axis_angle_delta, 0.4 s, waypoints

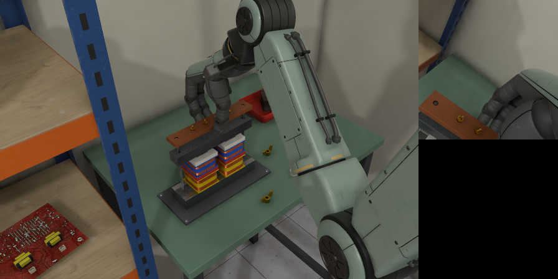R 606 9 979, -1 2 -100, 98 20 -1, 27, tips 20 32 149, 31 78 150, 8 78 150, -14 51 67. Base. Camera 2 288 1440, 72 -33 -61, -45 -89 -6

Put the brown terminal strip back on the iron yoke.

position: 0.0 0.0 -1.0; rotation: -0.18 -0.98 -0.07 0.1; gripper: 1.2; thumb: 0.2 1.8 -0.4; index: -0.1 -0.9 -0.2; middle: 0.0 -0.9 -0.3; ring: 0.0 -0.1 0.1
base: 0.0 0.0 0.0
